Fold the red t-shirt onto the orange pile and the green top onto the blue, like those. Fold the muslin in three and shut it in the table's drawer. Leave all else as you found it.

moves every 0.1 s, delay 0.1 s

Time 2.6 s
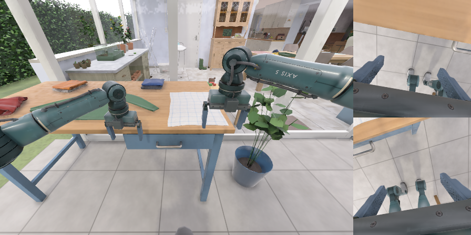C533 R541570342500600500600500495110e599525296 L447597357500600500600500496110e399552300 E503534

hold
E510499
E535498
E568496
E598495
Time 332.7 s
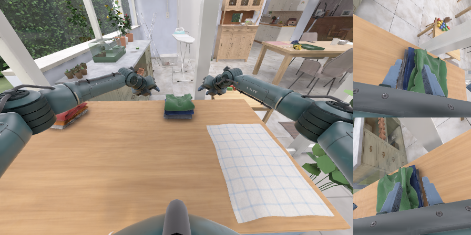C539 R536585414467565568589545501039e585549308 L472585414531565569589455502041e420542310 E500539

R475508508503502504500 L525508509504498496500e520504506
R476507508504502504490 L524508509504498496488
R475506508504502504500 L525506509504498496500
R476508508503502504493 L525508509503498496493
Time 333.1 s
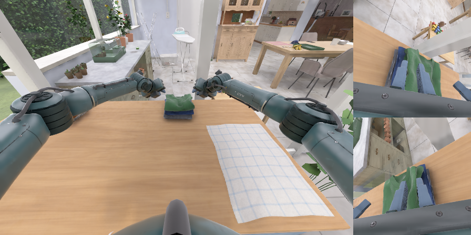C539 R526589418465559573587550501020e577552310 L483589418533559574586450502020e429545312 E500539

R476508508503502504500 L524507509503498496500
R477507508504502504500 L523507508503498496500
R485509507 L515509507503499498500
R493511506501501501500 L507511507502499499500
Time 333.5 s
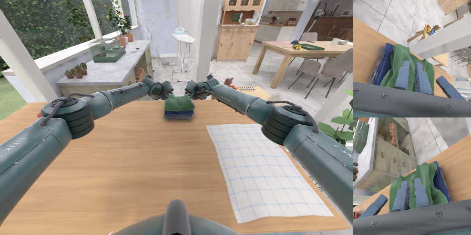C539 R517592421464554576584554501013e567554312 L492592421534554577584446501013e440550313 E500539

R497511506501501501500 L503512506
R497511505 L503511506501500499500
R498511505501500501500 L502511506
R498512505 L502511505501499499500
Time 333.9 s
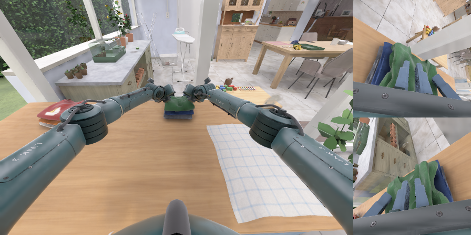C539 R515597424464553577583555502013e560557311 L493597424534553578583445501013e448554312 E500539

R499511504 L501510503
R500510502500501499500 L500509502500500501500
R501509501 L499509502
R502509501500500499500 L500510501500500502500
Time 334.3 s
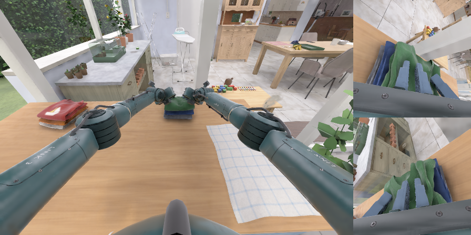C539 R515601425464552577583555501013e554559311 L493601425534553578583445501013e456557311 E500539

R503507501500500498500 L497507500500500503500
R506505500500500496500 L494504501500500503500
R508505500499500495500 L492504501499500504500e493500501
R510505501499501496500 L492504501499500504500e489500502
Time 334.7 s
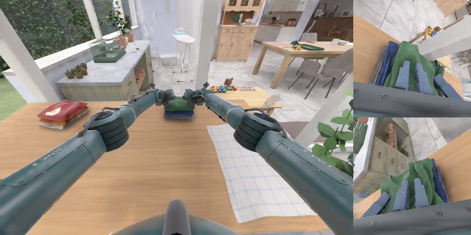C539 R516602425466553577586552502012e553558311 L492602425532554578586448501012e458557311 E500539

R510505501499501496500 L490504501499499504500e490499501
R511505501499500495500 L490504501499499504500
R512506501499500495500 L489504501499499505500
R512506500499501496500 L488505500500500504500
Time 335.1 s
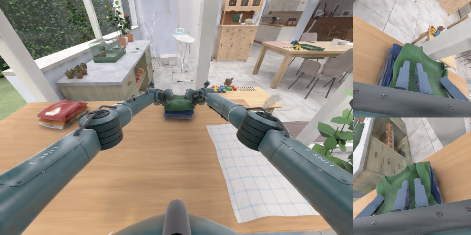C539 R519602425469555577588547503011e554558312 L489603425528555578588453501012e454556311 E500539

R513506500499501496500 L489505500500500504500
R514506501499501496500 L488505501499499504500
R513506501499501496500 L490504501499499504500
R512506500499501496500 L490503501499499503500
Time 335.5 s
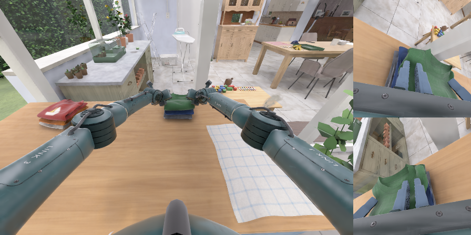C539 R523603425471556578590543502012e557558312 L485603425525557578591458501013e450556312 E500539

R512505500499501496500 L490502500499500503500
R511503499 L492499499
R510501499499500498500 L492498499500500502500
R509499499 L492498499
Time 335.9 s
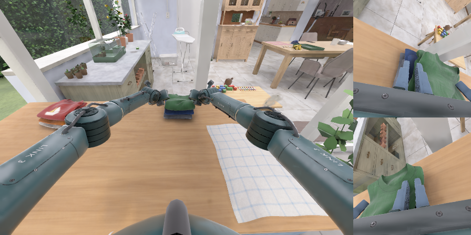C539 R527603425474558577592539502013e561558311 L481603424523558578592461502013e446555312 E500539

R508498499500500498500 L493498499500500501500
R508498499500500498503 L492498499500500501503
R508494498 L493495498
R507490496499500500500 L492491496499500501500
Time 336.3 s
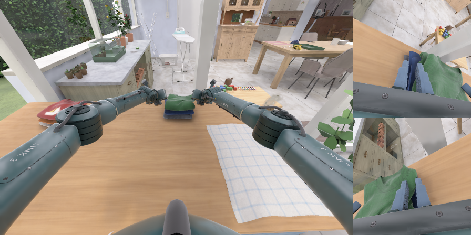C539 R530602424475558577593537501016e566557311 L478602424523558578593462502016e441553312 E500539

R508489495498499500500 L492489494498501501500
R508490495498499500504 L492490494498501500504
R507490495 L492490495
R507489494499499500504 L493489494498501500503
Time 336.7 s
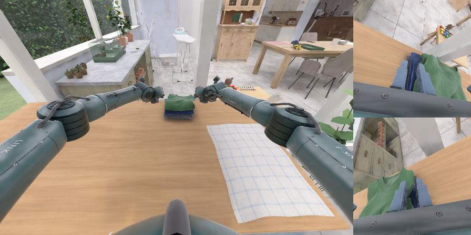C539 R534598422475560576593537501020e573554311 L475598421523560577593463502020e433549312 E500539

R507486491497499500500 L493486490497501500500
R507483487496499500503 L493483486496502500504
R507481484496498500500 L492481484496502500500e477481496
R507481484495498500503 L493480484496502500503
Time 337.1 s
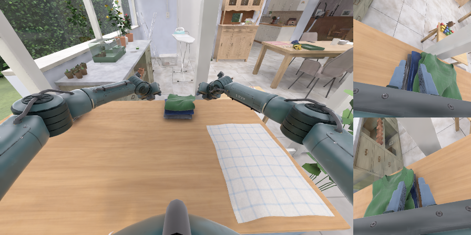C539 R537591417473564572593537501027e582550309 L472591416525564573593463501027e424543311 E500539

R507481485495498500500 L494481484495502500500
R506482486496498500500 L494483486496502500500
R503489491 L496489491498501500500
hold
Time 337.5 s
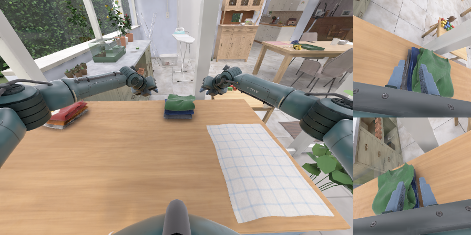C539 R539583411472567568593537502030e589546307 L469583410526567569593463501030e417538309 E500539

R500501500 L500501500499500500500
hold
hold
L514505507502499497494
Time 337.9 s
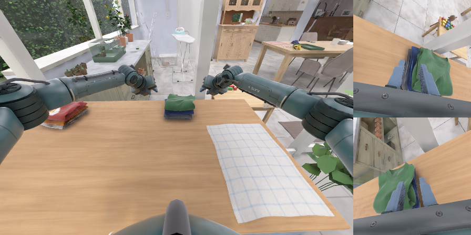C539 R539583411472568568593537502030e589546307 L469584410526568568593463502030e417538308 E500539

L529510514504498495489
L536513517505498494500
L534512517505498494494
L533511516505498494500
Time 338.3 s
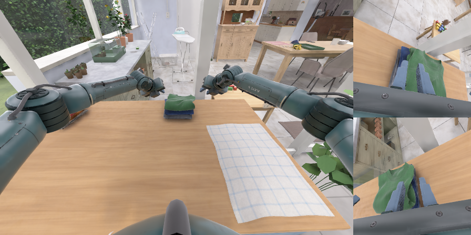C539 R539584411472568568593537501030e589546307 L483588417530561573589455501013e430544312 E500539

L532511515505498494500
L522512511504497495500
L510511508503497497500
L503511506503498499500
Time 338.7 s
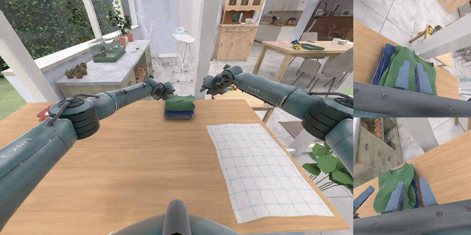C539 R539584411472568568593537501030e589546307 L492593422531555578586449502013e443550313 E500539

L504512505502498499500
L504511505502498499500
L504511505502498499500
L502510503502499499500
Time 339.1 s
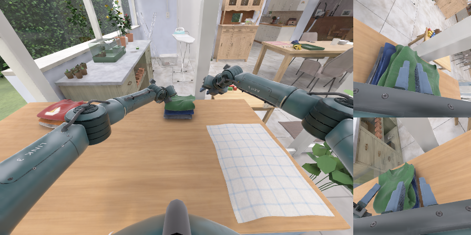C539 R539584411472568568593537502030e589546307 L494598424529552580585448503013e450554312 E500539

L501509501
L499508501501499500500
L500509500
L500509500
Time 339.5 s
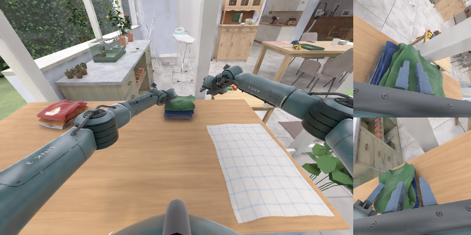C539 R539584411472568568593537502030e589546307 L494602424529550581585447503013e453557311 E500539

L500509501
L498508500500500500500
L495508499
L493508500
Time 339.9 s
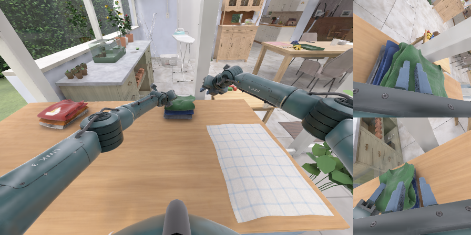C539 R539583411472567568593537502030e589546308 L494602425529549582585447501012e454558311 E500539

L492508500
L490508500
L489508500498499502500
L489508500
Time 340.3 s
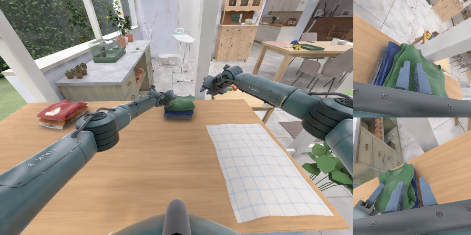C539 R539583411472567568593537502030e589546307 L492603425530549582585447501011e452558311 E500539

L489508500
L489508500
L489508500
L489508500
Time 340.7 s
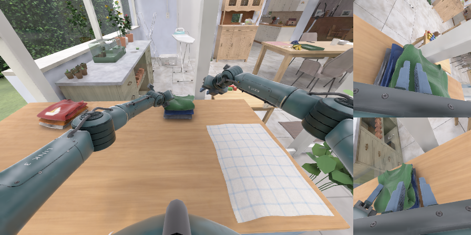C539 R539583411472567568593537502030e589546307 L490603425529549582585447501011e449558312 E500539

L489507499498499502500
L492504499
L494501499e493493502
L497497499
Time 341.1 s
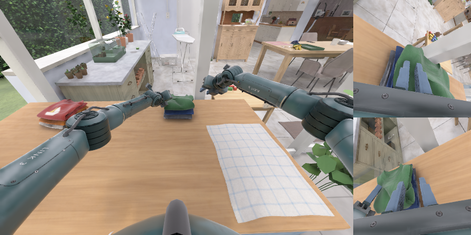C539 R539583411472567568593537502030e589546307 L488603425528550582586448502013e446557312 E500539

L497494500
L498492500500500500500
L498491499
L496488495498501502500
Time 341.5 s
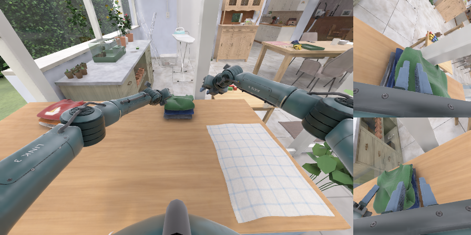C539 R539583411472568568593537502030e589546307 L487600424528550582586449502013e443554312 E500539

L492483491496503503500
L490481489496503504500
L490481489496503504500
L490482489496503504500
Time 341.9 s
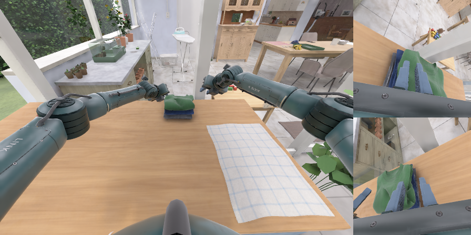C539 R539583411472567568593537502030e589546307 L483592420528556578588453502013e433547312 E500539

L490483490496503503500
L494489493497502502500
hold
hold
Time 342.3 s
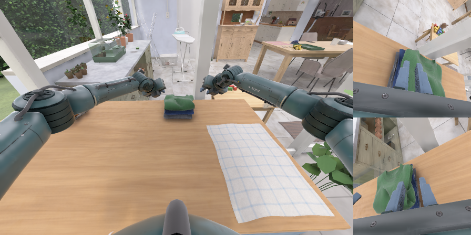C539 R539583411472567568593537502030e589546307 L480587417528560574590456501013e428543312 E500539

hold
R504498488496504502500 L493498488500506503500
R509496476493509503500 L487494476499512506503e466489491
R511494471492511503500 L483492470499514507500
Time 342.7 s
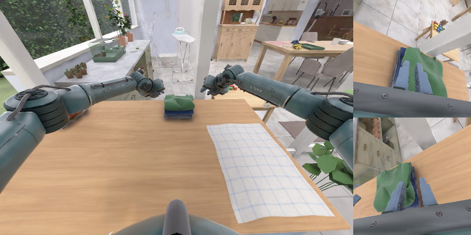C539 R541583406474570566592539494030e593544305 L477586412532562572592460494014e421541310 E500539

R509494471491510504500 L485493470499514507503
R510496471491510504500 L485494471499514507500
R510496471491510504503 L484493470498514507500
R510496471491510504500 L484493470498514507500
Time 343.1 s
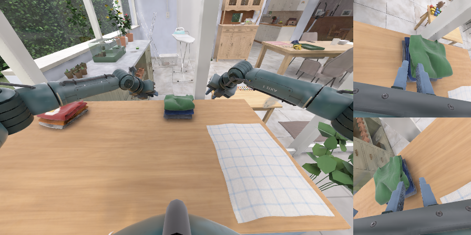C539 R545581393480577560587542474033e601541301 L470583399539567563592470475017e406538304 E500539

R509495471491510504500 L484494470499514507503e474492483
R509495471492510503500 L484494470499514507500
R509495471492511503500 L484493471498514507500
R510495471491511504500 L484493471498514507500
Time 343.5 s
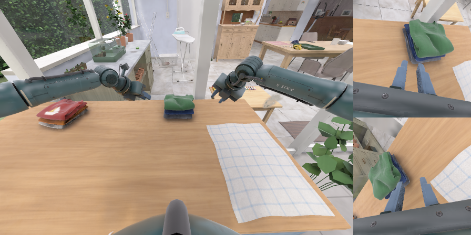C539 R549578381485583553579543456033e608538296 L464580387544572553588479457020e396535297 E500539

R509496471491510504500 L484495470498514507503
R508498470491510504500 L487497468499514508500
R507501469491511504500e511493489 L490499467499514508500
R507502468490511504500e511494489 L490500466498514508500e486495485
